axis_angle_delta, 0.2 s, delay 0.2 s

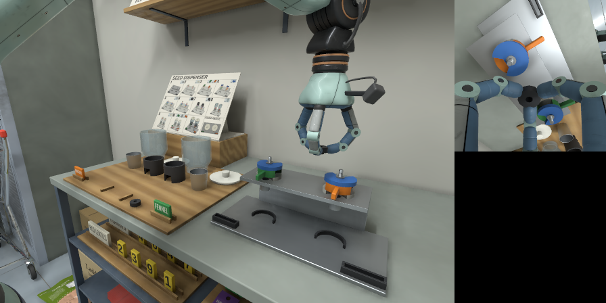R 477 -340 190, -1 0 -100, -48 88 1, 21, tips 0 -19 132, 16 9 131, -16 9 131. Base. Camera 15 -434 311, 80 54 -26, 56 -83 0

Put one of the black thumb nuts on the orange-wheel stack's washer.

position: 0.9 -4.0 -0.9; rotation: -0.91 -0.40 -0.11 0.4; gripper: 0.7; thumb: 0.0 0.6 -0.4; index: -0.8 -0.6 -0.5; middle: 0.9 -0.6 -0.5
base: 0.0 0.0 0.0
